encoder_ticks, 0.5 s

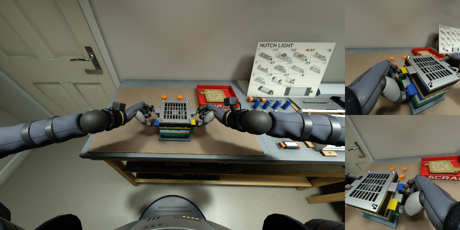R joints 98 67 -111 137 36 -35 120, 449 -95 83, 4 74 -67, 100 -7 -2, 26, tips 15 19 125, 15 75 126, 7 44 74, -10 40 66, -21 39 59. L joints 73 65 -85 135 39 -35 101, 454 73 85, 3 -73 -69, -99 7 -11, 27, tips 14 -18 124, 15 -75 125, 6 -44 75, -10 -40 66, -22 -39 59. Torso joints 617. Base. Head 0 48. Camera 129 0 467, 67 0 -74, 0 -100 0
3163,2808,786,3609,2458,1651,3415,26,15,19,125,15,75,126,7,44,74,-10,40,66,-21,39,59,2883,2788,1077,3581,2487,1649,3198,27,14,-18,124,15,-75,125,6,-44,75,-10,-40,66,-22,-39,59,617,0,0,2048,2047,2594

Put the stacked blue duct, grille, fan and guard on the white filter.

3157,2807,787,3609,2451,1651,3418,25,15,18,125,15,74,125,7,44,74,-10,40,66,-21,39,59,2880,2788,1077,3581,2482,1649,3200,26,17,-19,125,14,-75,126,6,-44,75,-10,-40,65,-21,-39,59,617,0,0,2048,2046,2594
